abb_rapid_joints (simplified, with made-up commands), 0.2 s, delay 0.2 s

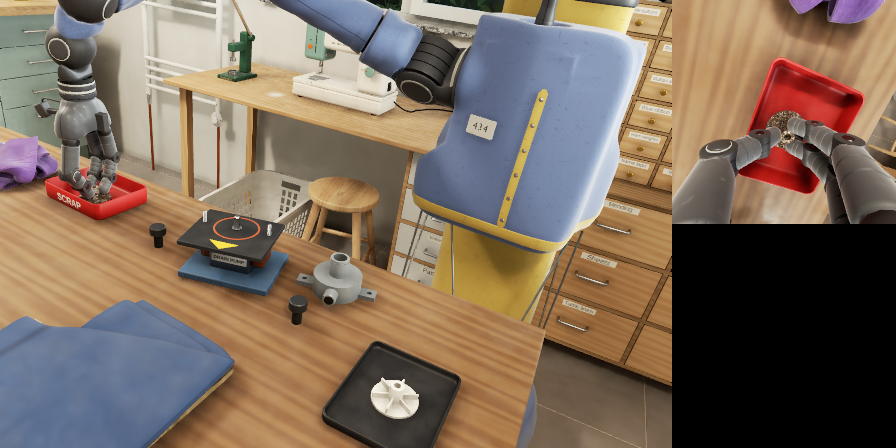R joints 135 53 -145 90 -76 24 -83, 749 -601 837, -4 -2 -100, -93 -35 4, 6, tips 0 -15 176, 15 13 178, -15 14 178. Torso joints 460. Camera 1272 257 1285, -77 -45 -46, -55 83 11
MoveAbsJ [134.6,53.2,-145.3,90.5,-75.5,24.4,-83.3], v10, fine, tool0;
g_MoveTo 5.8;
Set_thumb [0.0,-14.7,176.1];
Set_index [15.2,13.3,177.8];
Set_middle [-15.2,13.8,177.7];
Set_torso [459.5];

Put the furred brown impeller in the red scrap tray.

MoveAbsJ [133.0,54.3,-142.6,90.2,-77.1,23.0,-83.8], v60, fine, tool0;
g_MoveTo 0.0;
Set_thumb [0.0,-10.1,173.9];
Set_index [15.2,9.6,176.5];
Set_middle [-15.2,10.6,176.8];
